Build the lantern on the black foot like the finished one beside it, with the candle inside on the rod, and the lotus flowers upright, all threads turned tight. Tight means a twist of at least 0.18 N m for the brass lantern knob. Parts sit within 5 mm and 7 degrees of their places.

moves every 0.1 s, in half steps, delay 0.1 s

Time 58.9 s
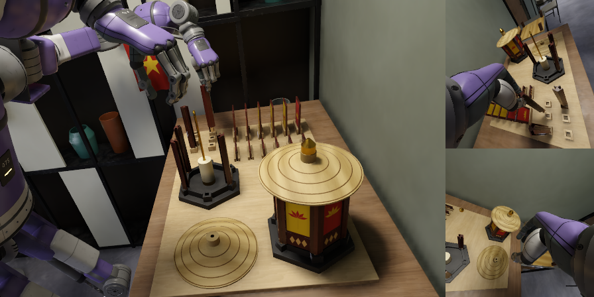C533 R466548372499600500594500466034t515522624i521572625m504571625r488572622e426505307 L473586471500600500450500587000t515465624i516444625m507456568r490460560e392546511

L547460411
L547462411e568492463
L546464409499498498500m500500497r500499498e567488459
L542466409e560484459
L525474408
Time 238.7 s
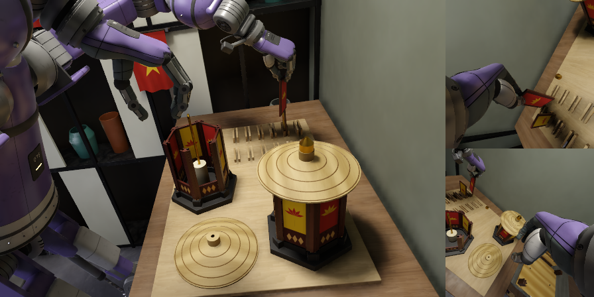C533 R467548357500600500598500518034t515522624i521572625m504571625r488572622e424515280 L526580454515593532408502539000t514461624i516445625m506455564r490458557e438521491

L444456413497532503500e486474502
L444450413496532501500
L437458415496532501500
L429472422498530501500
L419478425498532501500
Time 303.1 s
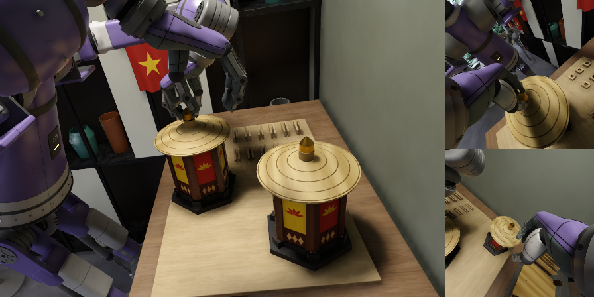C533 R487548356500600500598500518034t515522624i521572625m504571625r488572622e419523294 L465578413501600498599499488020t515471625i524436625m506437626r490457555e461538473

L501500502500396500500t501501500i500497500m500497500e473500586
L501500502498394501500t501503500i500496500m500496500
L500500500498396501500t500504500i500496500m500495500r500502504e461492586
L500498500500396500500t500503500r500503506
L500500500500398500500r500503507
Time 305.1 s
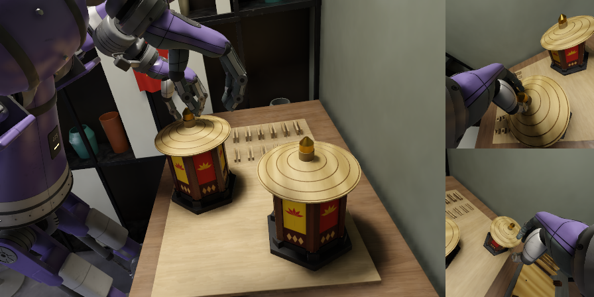C533 R487548356500600500598500518034t515522624i521572625m504571625r488572622e419523294 L465578414498600501410499456029t515475625i524431625m506431625r490460566e454508471

L500498500502458499500
L501500502500488500500
hold
hold
L499500498500498500500t500494499i500504500m500504500
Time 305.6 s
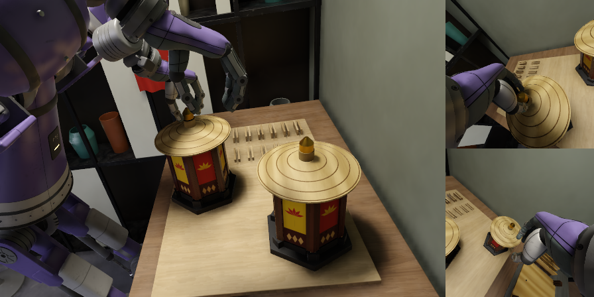C533 R487548357500600500598500518034t515522624i521572625m504571625r488572622e419523294 L466578414499600501426499432029t515475625i524431625m506431625r490460566e455507466

L497498499499492498500
L497498499i500504500m500504500
L500498500499504498500t500501500i500504500m500504500
L500500500498532501500i500504500m500504500
L500500500498568501500t500501500i499500500m500499500
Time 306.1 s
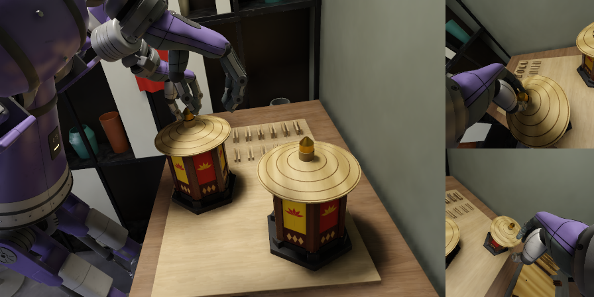C533 R487548356500600500598500518034t515522624i521572625m504571625r488572622e419523294 L465578413500600500428500431021t515471624i524435625m506435625r490460566e455507466

L500500500500594500500t500495499i499501499m500501499
L499500498500602500500t501491498i499504499m500503499r500500497
L499500498500604500500t501490498i500504499
L500500500500606500500i500504499m500505498r500500497
L501500502500602500500r500500497
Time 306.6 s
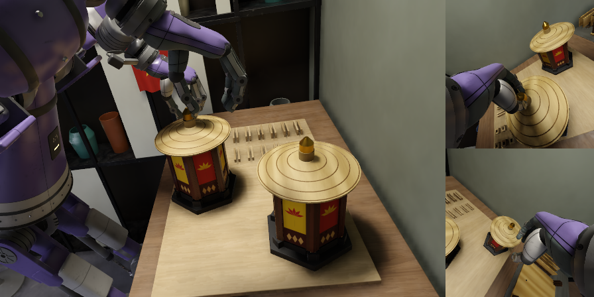C533 R487548356500600500598500518034t515522624i521572625m504571625r488572622e419523294 L465578413499600501400499503019t516470624i523437625m506436625r490460564e451510486

L501500502500604500500t499491498m500505498
L501500502500606500500r500500497
L501500502500604500500r500500497
L500502500501602502500
L502502499499602503500t499492498i499504499r500499497
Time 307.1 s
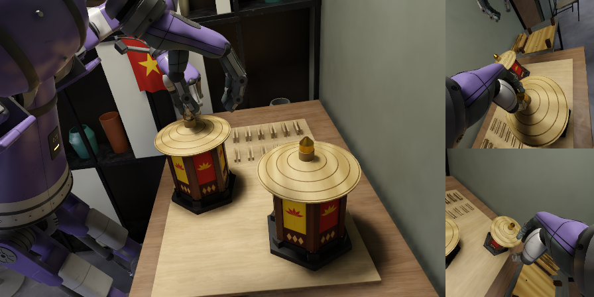C533 R486548356500600500598500518034t515522624i521572625m504571625r488572622e419523294 L465578414501600502443499582018t516470624i524437625m506436625r490460559e442520507

L502500499499602503500
L502500499498604501500
L501502497501604502500r500499499
L499500498501604502500
L499500498501606502500
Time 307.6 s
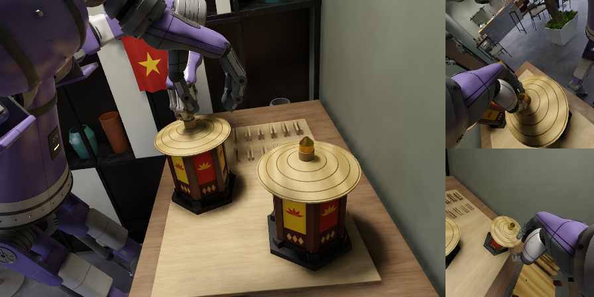C533 R486548357500600500598500518034t515522624i521572625m504571625r488572622e419523294 L465578414501600500531499595018t516470624i523437625m506436625r490458556e448532503

L499500498501606502500
L497500499500606500500
L497500497500606500500t497491497i500503499r500499500
L497500497503606501500
L497500499503606501500
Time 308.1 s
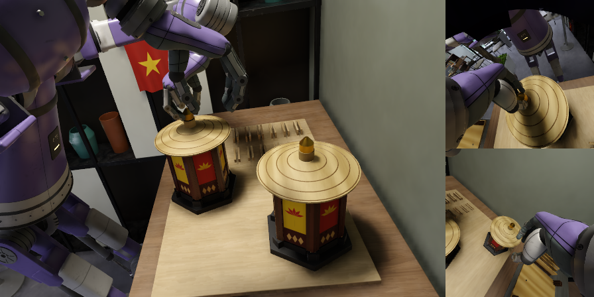C533 R487548357500600500598500518034t515522624i521572625m504571625r488572622e419523294 L466578414501600498598499521018t516470624i524437625m506437625r490457556e460538479

L497500499503582501500
L497498497503540501500
L497498499502514499500
hold
hold
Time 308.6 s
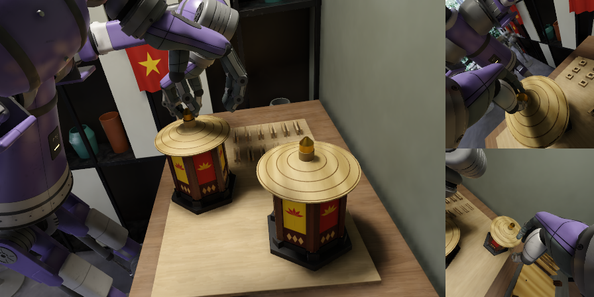C533 R487548357500600500598500518034t515522624i521572625m504571625r488572622e419523294 L466578414500600498597500475018t515470624i524438625m507437625r490457556e461539470

L497498497502498499500t499495499i500501500m500502499e500482500
L497498497503488501500t501500500i500501500m500501500e498478507
L497500499503454501500t500501500i500499500m500499500
L497500499502420499500t500502500i500498500m500498500e486498559
L498500501500402500500t500502500i500497500m500497500
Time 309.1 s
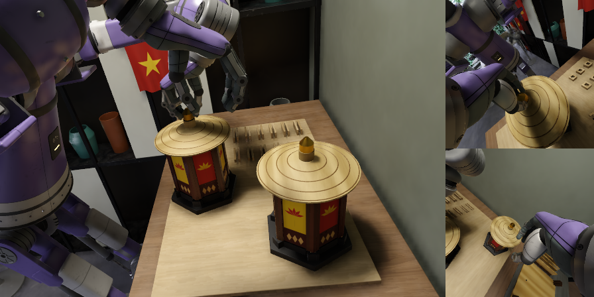C533 R487548356500600500598500518034t515522624i521572625m504571625r488572622e419523294 L465578413500600499600500497021t516472624i524437625m507436625r490457556e460536477

L499498503500398500500t500502500i500497500m500497500e471496587
L499500503500398500500t500502500
L500498500500398500500e461492586
L500498500498396501500i500498500m500498500r500502504
L500500500498398501500r500501505e454476572
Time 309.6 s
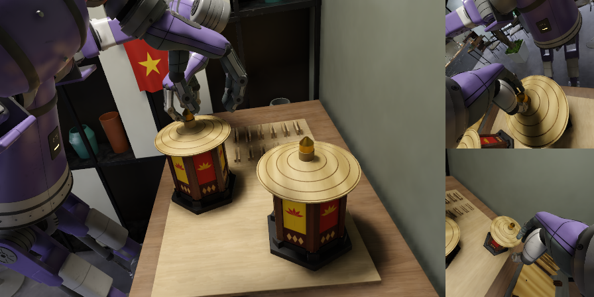C533 R487548356500600500598500518034t515522624i521572625m504571625r488572622e419523294 L465578414502600500570499572027t515475624i524433625m507433625r490457556e454535494

L498500501500398500500r500501505
L498500501500398500500i500499500r500501506
L499500498498404501500
L499498498498410501500r500501504e478456516
L498500501500414500500
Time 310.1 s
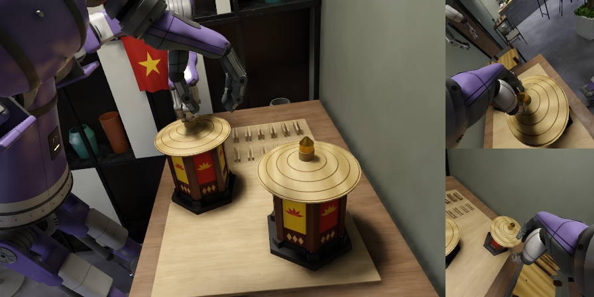C533 R486548356500600500598500518034t515522624i521572625m504571625r488572622e419523294 L465578414501600501478500598029t515475624i524431625m507431625r490459565e442525509

Re500498500 L500500500500410500500e510496486
L501500497500408500500
L502500499500402500500
L501498497499398498500
L501498497499398498500
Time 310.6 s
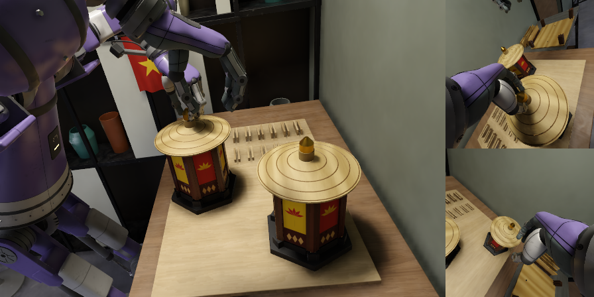C533 R487548357500600500598500518034t515522624i521572625m504571625r488572622e419523294 L465578414500600502418499557029t515475624i524431625m507431625r490460566e446523503

L501498497500396500500e541458394
L502500499502394499500e533452388
Re498496501 L500500500503396501500e514436386
L498502501503398501500e497426392
L499500503502412499500e494450416
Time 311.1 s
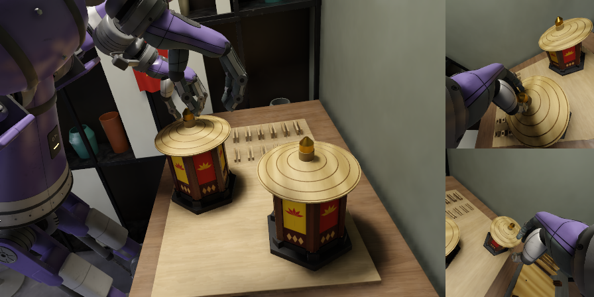C533 R487548356500600500598500518034t515522624i521572625m504571625r488572622e419523294 L465578413499600500405499468029t515475624i524431625m507431625r490460566e455512477

L500496500502450499500
hold
L501502502500498500500
hold
hold
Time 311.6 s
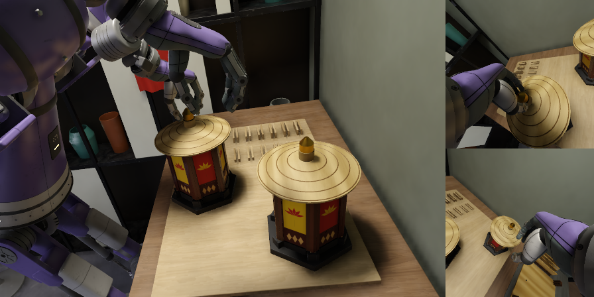C533 R487548357500600500598500518034t515522624i521572625m504571625r488572622e419523294 L465578414499600501426500433029t515475624i524431625m507431625r490460566e454506466

L499500498500498500500t500496500i500503500m500504500
L502500499500492500500
L502500499499492498500t500496500i500503500m500505500
L502500499499500498500t500496500i500503500m500505500
L500500500500524500500t500496500i500503500m500502500
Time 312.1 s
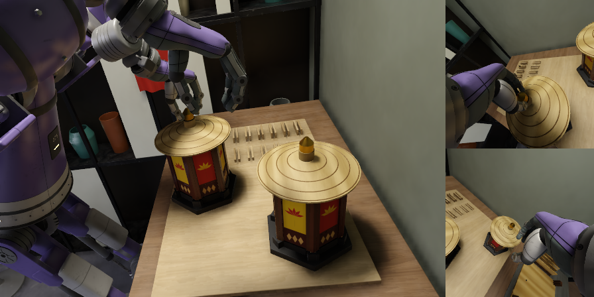C533 R487548356500600500598500518034t515522624i521572625m504571625r488572622e419523294 L465578413500600500429500430022t515472624i524434625m507435625r490460566e454506465

L500500500498560501500t500501500i500503501m500499500
L500500500498590501500i500503501
L500500500500600500500i500504500
L500500500500604500500t499497499i499502499m500501499
L498500501500604500500t500492499i499503499m500504499r500500499
